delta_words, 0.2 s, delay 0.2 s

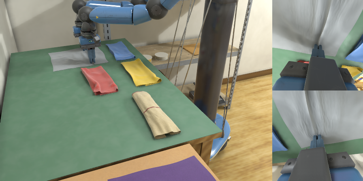R -293 498 1332, 0 100 0, -93 0 -36, 4. L -226 498 1158, 1 100 0, 93 -1 36, 3. Base. Camera 1312, -1 50 86, 100 2 0

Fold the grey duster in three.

R left 5 up 22 tipnear 1 tipleft 2 close 4 L left 5 up 22 near 3 tipnear 1 tipleft 2 open 2 B500500500
